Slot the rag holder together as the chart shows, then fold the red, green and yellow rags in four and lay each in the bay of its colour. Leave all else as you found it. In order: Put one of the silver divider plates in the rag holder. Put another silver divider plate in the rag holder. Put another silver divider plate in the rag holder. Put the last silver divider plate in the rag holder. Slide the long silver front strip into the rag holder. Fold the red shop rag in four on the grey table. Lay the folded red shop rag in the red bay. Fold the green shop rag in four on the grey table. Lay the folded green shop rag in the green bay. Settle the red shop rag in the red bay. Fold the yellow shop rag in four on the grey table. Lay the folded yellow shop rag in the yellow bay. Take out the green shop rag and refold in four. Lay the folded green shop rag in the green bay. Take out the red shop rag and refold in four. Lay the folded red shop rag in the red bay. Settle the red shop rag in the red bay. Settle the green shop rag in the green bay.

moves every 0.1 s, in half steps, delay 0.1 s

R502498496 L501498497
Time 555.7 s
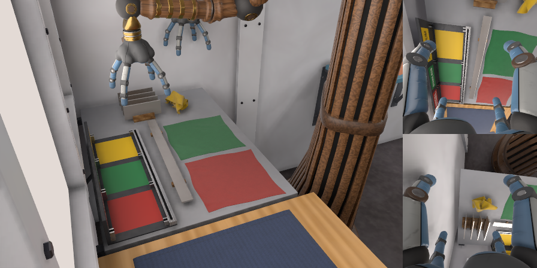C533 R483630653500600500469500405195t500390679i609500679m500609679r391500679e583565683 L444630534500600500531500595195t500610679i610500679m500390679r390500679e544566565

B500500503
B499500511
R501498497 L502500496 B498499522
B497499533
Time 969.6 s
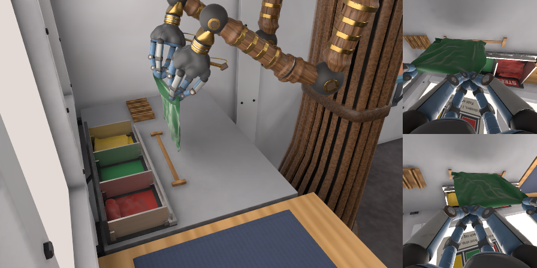C533 R463624555476589462470456415000t500490680i510500681m499510682r487503680e567613605 L480625508457590512579543457000t500509681i510499682m499489681r486495681e602612506

hold
hold
hold
hold
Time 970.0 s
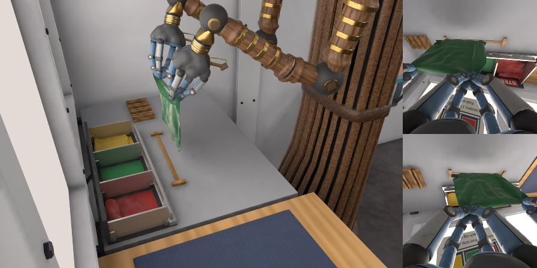C533 R463624555476589462470456415000t500490680i510500681m499510682r487503680e567613605 L480625508457590512579543457000t500509681i510499682m499489681r486495681e602612506

R507510503502502499500 L509510499
R513524505 L516526501501500497500
R527546508502500496500 L527546508502500496500t500489494i485501492m501513493r514505493
R543564514503500493500 L543564514501500494500
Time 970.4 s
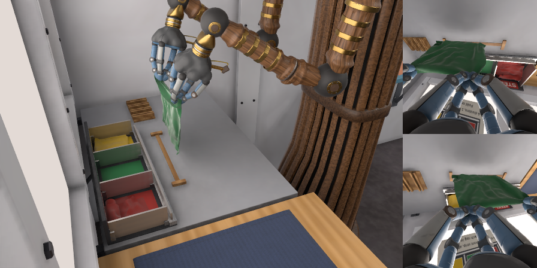C533 R465630556477590463468458415000t500490680i510500680m499510682r487503680e571613608 L483630509459590512580542457000t500509681i510499682m499489681r486495681e606613502

R560572520504500492500 L560574520503500493500t500488493i483501490m501515491r516505491
R570572525503500493500 L572574524504500492500t500486492i481501489m501517490r518505490
R574572527503500493500e568494560 L577574525504502492500t500485492i479501488m501519489r520505489
R575574529504500492500 L577574525504502492500t500484491i478501487m501521488r521505488
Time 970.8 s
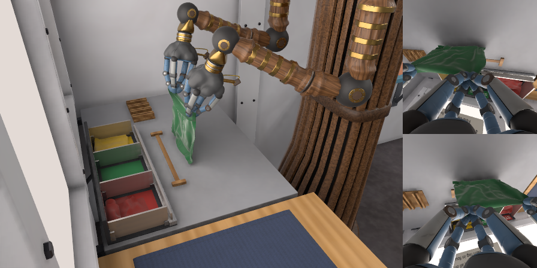C533 R479647561482592466466462414000t500490680i510500680m499510682r487503680e585613620 L497647514464592514582539458000t500509681i510499682m499489681r486495681e620613485

R572576528503500491500 L576576526503500491500t500482490i476501485m501522486r523505486
R571576526503500491500 L574578527505500489500e541488440
R571576526503502491500 L574578527505500489500e536486446
R573576525505500489500 L573578525504502488500i475501486e531486457
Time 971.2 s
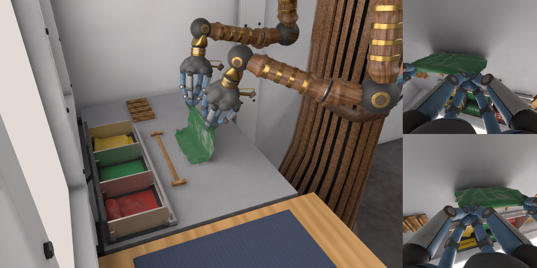C533 R495664567489594469463467413000t500490680i510500680m499510682r487503680e598610630 L513664520470594516585534459000t500509681i510499682m499489681r486495681e630610471

R575574529507500488500 L576574526505502487500m501523486
R575570529507500488500 L578572529504500485500
R574564527509500489500 L575566529500498483500
R570556525511502488500 L571560526499500484500
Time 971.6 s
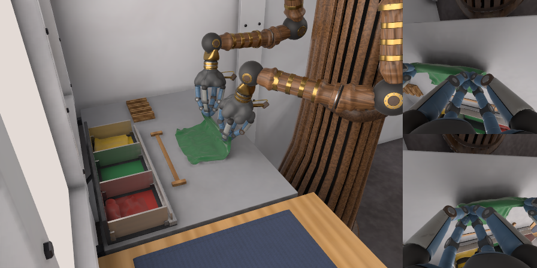C533 R511679573497596474461475412000t500490680i510500680m499510682r487503680e607606637 L529680526480596518588525460000t500509681i510499682m499489681r486495681e636608466

R553548517511502488500 L552550520501500484500
R531540510509500489500i478500486 L532540512501500484500e492504503
R515532504505500489500 L516530506503500486500
R504522502503500491500 L506522501503500491500
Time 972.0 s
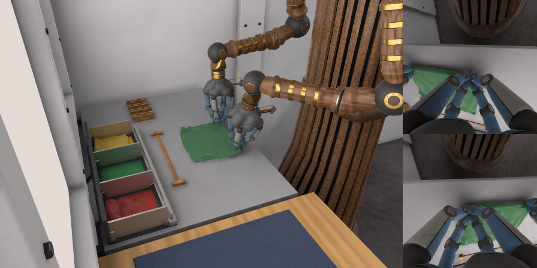C533 R520689576505598480458484411000t500490680i510500680m499510682r487503680e607606638 L537689529490598519590516460000t500509681i509499682m499489681r486495681e635609466

R501510502 L503512501
Lt500486492i481501489m501517490r518505490
Lt500485491i479501488m501519489r520505489
Lt500483490i477501486m501521487r521505487
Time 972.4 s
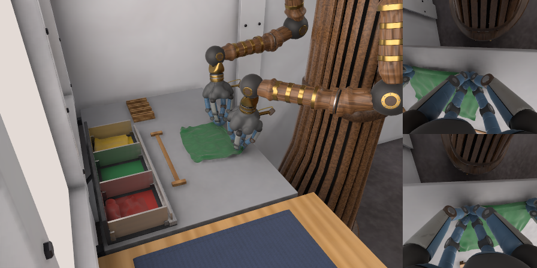C533 R520690576507598481458485411000t500490680i509500680m499510682r487503680e606607637 L538690529492598520591515461000t500509681i510499682m499489681r486495681e634609467

L502502499t500482489i475501485m501523486r523505486
hold
R500500500
R499502503
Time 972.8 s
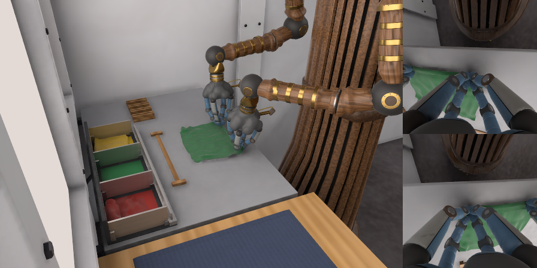C533 R520691576507598481458485411000t500490680i509500680m499510682r487503680e606607637 L537691529492598520591515461000t500509681i509499682m499490681r487495681e634609467

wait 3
Rt500512492i482500488m501479487r517497489 Lt500485491i479501487m501519488r520504488
Rt500498497i498500494m501495493r503497494 Lt500500497i496501494m501503494r505504494
Rt500492497i516500499m501516499r488497498 Lt500516499i516501499m501485499r487504499
Rt500484501i519500499m501522500r483497500 Lt500520498i514501495m500481498r481504500
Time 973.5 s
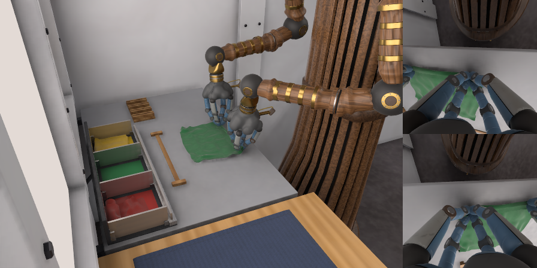C533 R519691576507598481458485411002t500488678i510500678m499510680r486503678e606607637 L537691529492598520591515461002t500511680i511500681m500490679r486496679e634609467

Rt500482501i521500501m500526501r481497502 Lt500520499i522500498m500480501r481503500
Ri512500501m500512499r489499502 Lt500510499i513500499m500488501r490501500
Rt500494500r496500501 Lt500503500i508500501m500495501r495501500
Rm500499499 Li502500501
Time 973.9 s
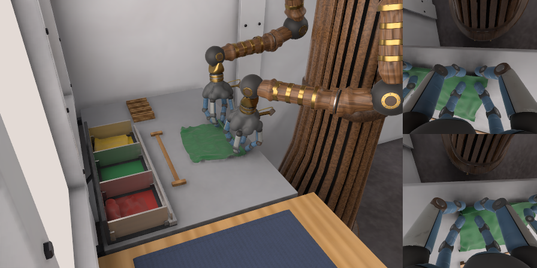C533 R519691576507598481458485411043t500470679i530500678m500532680r469500678e606607637 L538691529492598519591515460042t500531679i530500678m500470679r469500678e634609467

R502494499 L502494499
R501482502 L503484498
R499464503 L501466494502500499500r500500501
R496444505499500498500 L500444493503502501500r501500500
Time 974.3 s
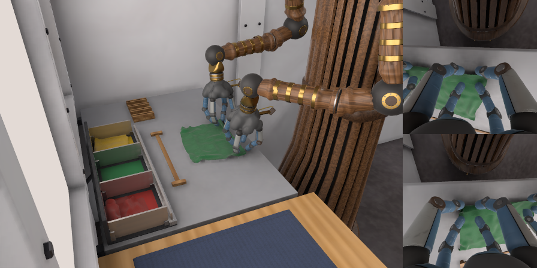C533 R519688577507598481458485411043t500469679i531500679m500531679r469500679e606606637 L538688529492598520591515460042t500531679i531500679m500469679r468500679e635609467

R486436500491500497500t500495500i506500500m500505500r495500500 L488436489509502503500t500506500i506500500m500494500r495500500
R472442490480502492500t500491500i509500500m500509500r491500500 L468444485519502506500t500509500i509500500m500490500r492500500
R460460481473502489500 L454460486527502508500r492500500e501498497
R457478476469504490500 L445478487531504510500
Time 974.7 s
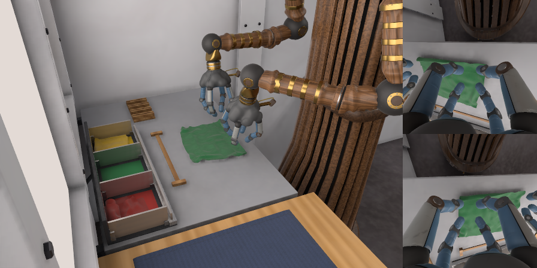C533 R515675575510595471456478413054t500462679i537500679m500537679r463500679e603608633 L533676526489595529589522461055t500538679i537500679m500463679r463500679e636608466

R460496477470504489500 L448498487531504510500
R466512479474502491500i501500500 L457514491526502509500
R478520486482502495500 L471522493517500508500
R492522496492502498500 L488524496509500506500
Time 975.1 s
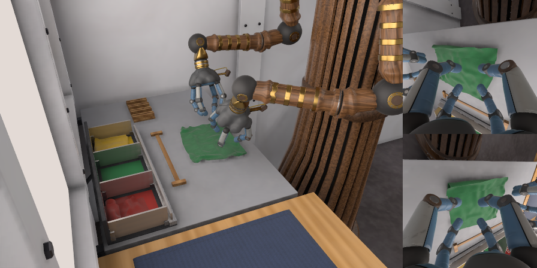C533 R507676569517586452452465420061t500460679i540500679m500540679r460500679e596611627 L522676524485586548587535465061t500540679i540500679m500460679r460500679e634609469

R500518500 L502520499
hold
hold
hold
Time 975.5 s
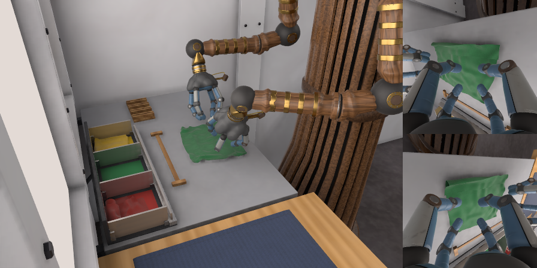C533 R506679569517585450452463421061t500460679i540500679m500540679r460500679e596611627 L521680524483585551586538466061t500540679i540500679m500460679r460500679e635609469

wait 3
L501498502
hold
hold
L501500502
hold
R503502501t500501500i499500500m500499500r501500500 L500500500t500499500i499500500m500501500r501500500
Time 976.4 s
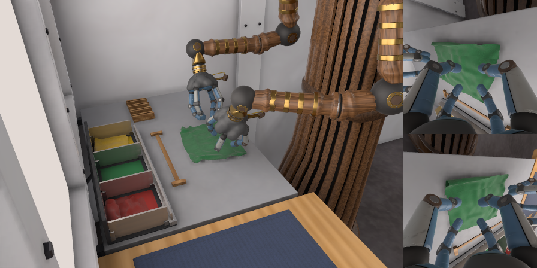C533 R506679569517585450452463421061t500460679i540500679m500540679r460500679e596611627 L521680524483585550586538466061t500540679i540500679m500460679r460500679e635609469

R502510499497500499500 L501508497500502500500
R502518499497502499500 L501518494500504500500
R502530499 L498530494
R503540501 L499538496
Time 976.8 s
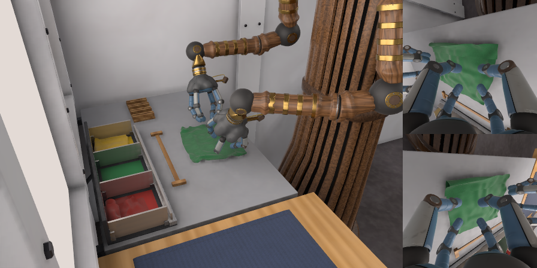C533 R506683569517584449451463421059t500461679i539500679m500539679r461500679e595611626 L521684523484585551585538464059t500539679i539500679m500460679r461500679e633610470

R503536501 L502534499e493502500
R503524501t500503500i498500500m500497500r503500500 L503524501500500500500t500497500i497500500m500503500r503500500
R503512501t500506500i496500500m500495500r505500500 L503512501t500495500i495500500m500505500r505500500
R501504502i496500500m500494500r505500500 L502504499t500496500
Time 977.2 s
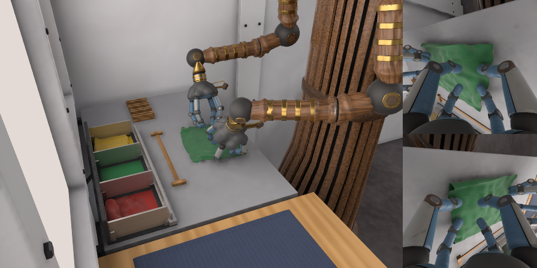C533 R506689569517584449451462422053t500464679i538500679m500537679r463500679e595611626 L521689523484585551585537464053t500535678i537500679m500463679r464500679e632610470

R501502504t500505500i496500500m500494500r505500500 L502504496t500496500i495500500m500505500r504500500
R499502506t500505500i495500500m500494500r505500500 L502504496t500496500i495500500m500505500r504500500
R501502504t500505500m500494500r505500500 L504504495t500497501i495500500m500505500r504500500
R501502504t500504500i495500500m500494500r505500500 L504504495t500497501i495500500m500505500r504501501
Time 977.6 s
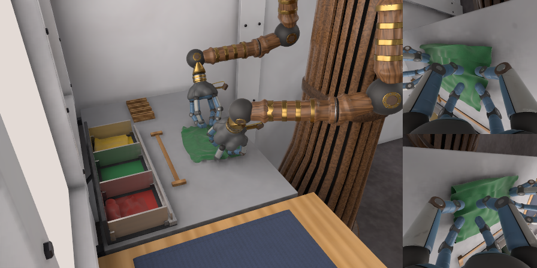C533 R506690569517585449451462421039t500471679i532500679m500530679r469500679e595611626 L521690522484585551585538464041t500529678i531500679m500468679r469499678e633610470

R501502504t500505500i495500500m500494500r505500500 L504504495t500497501i495500500m500505500r504501501
R501502504t500504500i495500500m500494499r505500500 L504504495t500497501i495500500m500505500r504501501
R499502506t500504500i495500500m500494499r505499500 L504504495t500497501i495500500m500505500r504501500
R499502506t500504500i495500500m500494500r505499500 L504504495t500497501i495500500m500505500r505501500
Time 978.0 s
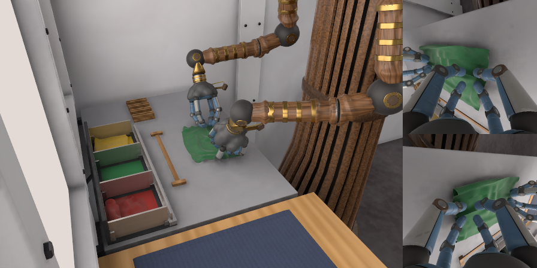C533 R506690570516585449451462421027t500477678i527500679m500523679r475501679e594611626 L521690521484585551585538464029t500523678i526500679m500474679r475499679e633610470

R501502504t500504500i495500500r505499500 L504504495t500496501i495500500m500506500r505501500
R501502504t500504500i495500500m500495500r505500500 L502504496t500497501i494500500m500506500
R501502504t500504501i495500500m500494500r505500500 L501504494t500496501i494500500m500506500r504501501
R501502504t500504501i495500500m500494500r505500500 L503504493t500496501i494500500m500506500r504501501
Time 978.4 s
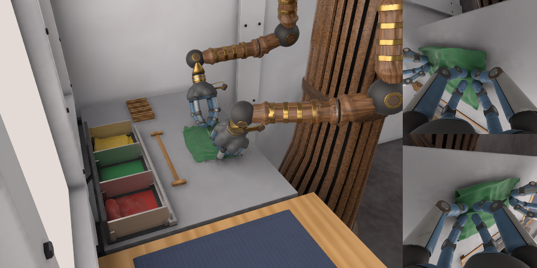C533 R505691571517585449451462422016t500482679i521500679m500518679r481501679e594611626 L521691521484585551585538464017t500516678i520500679m500480679r481499678e633610469

R501502504t500504501i495500500m500494500r505499500 L504504495t500496500i494500499m500506499r504501500
R501502504t500505500i494500500m500494499r505499500 L504504495t500496500i494500499m500506499r505501500
R501502504t500505500i494500500m500494500r506499500 Lt500496500i494500499m500506499r505502500
R501502504t500506500i494500500m500494500r506499500 L502504496t500496501i495500500m500505500r505503500
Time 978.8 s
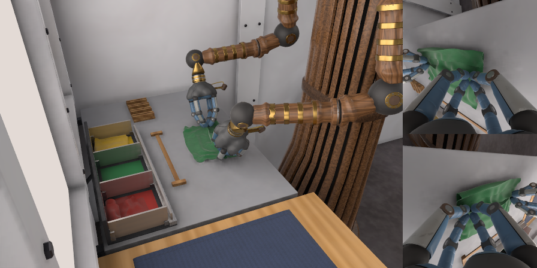C533 R505691572516585449451462422004t500488679i515500679m500511679r485502680e594611626 L522691520484585551585538464005t500511679i514500679m500487679r485497679e634610469

R501502502t500506499i494500499m500493500r507498499 Lt500496500i495500500m500505500r506503499
Rt500507499i493500499m500491500r502498498 L502504499t500500499i494500500m500506500r507504499
Rt500509500i492500499m500491499 Lt500500499i491501500m500508500r508504498
Rt500505499i490500500 Lt500500499i490501499m499510499r503504498
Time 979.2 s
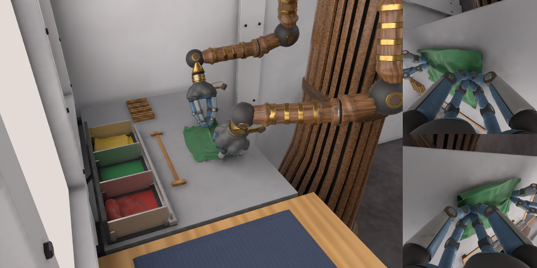C533 R505691573516585449451462422000t500492682i514500682m500510684r485504681e594611626 L522691519484585551585538464003t500511679i512500682m501488682r487496681e634610469

Rt500501497i489500498 Li489500498m499511498r505504498
Rt500505497i488499496m500491496r506496497 Lt500495498i488500492m499511493r510504495
Rt500511496i486499491m501487494r511497495 Lt500494497i486500490m499513490r513504494
Rt500516494i481500487m502482491r516497492 Lt500490494i481499486m499519486r518504490
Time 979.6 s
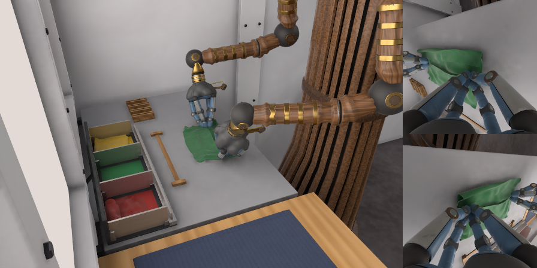C533 R505691573516585449451462422000t500492682i512500684m498507682r484503680e594611626 L522691519484585551585538464001t500510679i511501683m501489682r488496681e634610469

R502500499t500519490i475500482m502476486r522497487 L503500501t500487493i476499484m499524484r523504487
R503492498t500519490m501475486r522496487 L501492502t500487493
R504482495 L501480504t500488493
R504464495t500514493i480498489m501481490r517496491 L501462504t500492495i481500489m499518489r516504490
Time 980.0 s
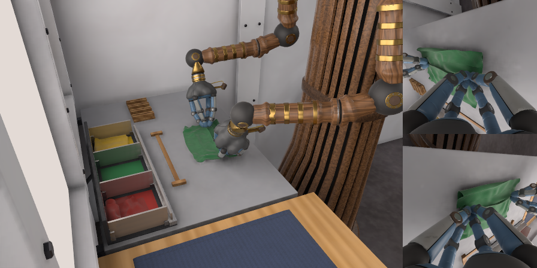C533 R505689572517585449451463421000t500493682i512502682m499507683r485504680e594611626 L521689520484585551585538464000t500509678i511500682m501490681r489496680e634610469

R503448498t500511494i485498492m501486493r512496494 L502448503t500495497i486500492m499513492r512504493
R503452498t500512494i484498491m501485493r513496493 L502452503
R503466498t500514493i482499489m501483491r515496492 L502466503t500493496i483500491m499515491r514503492e498498494
R502482499t500512494i483499491m501485492r513497493 L501482502t500494497i485500493m499513493r512503494
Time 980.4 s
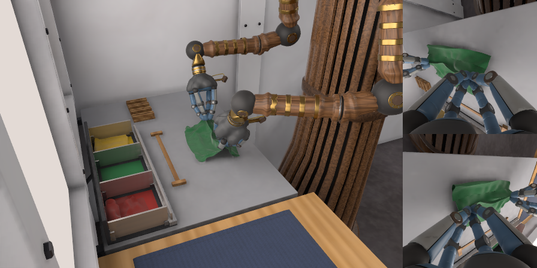C533 R506680572516585449451463421000t500493682i513501682m499507682r484503680e596611627 L522680520484585551585538464000t500510679i511501682m501490681r488497680e635609468

R499492498i484499491m501486493
L500498500
Li485499492
hold
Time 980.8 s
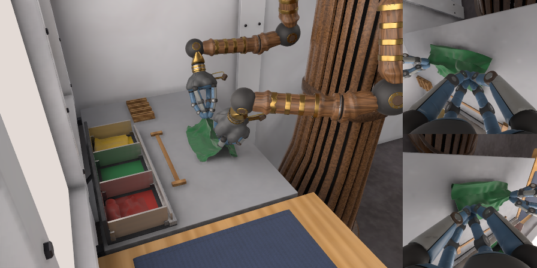C533 R505679571516585449451462421000t500492683i513501682m499506682r485502680e596611627 L521679520484585551585538464001t500510679i511501682m501490681r488497681e635609467

hold
Rr512498494
hold
hold
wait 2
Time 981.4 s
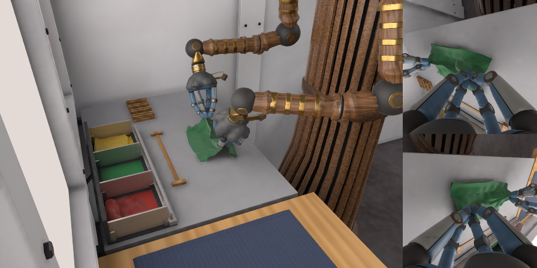C533 R505679571517585449451462421000t500492683i513501682m499506682r485502680e596611627 L521679520484585551585538464001t500510679i511501682m501490681r488497681e635609468

hold
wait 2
Le502504521
Le504508534
Le503508532
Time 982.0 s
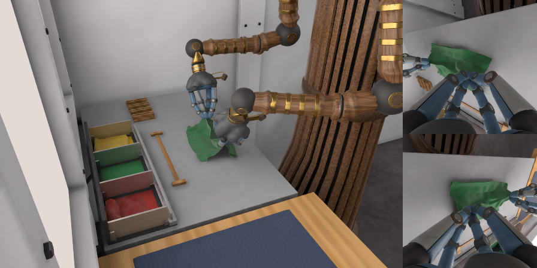C533 R505679571517585449451462421000t500492683i513501682m499506682r485502680e596611627 L521679520484585551585538464001t500510679i511501682m501490681r488497681e636610471

Le500506529
Le500506529
Le499506527
Le501504526
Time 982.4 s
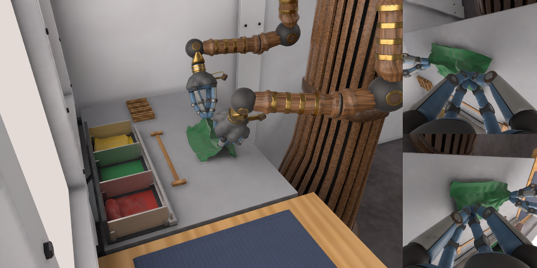C533 R505679571517585449451462422000t500492683i513501682m499506682r485502680e596611627 L521679520484585551585538464001t500510679i511501682m501490681r488497681e636611477

Le500504524
Le499504523
Le499504523
Le499502523
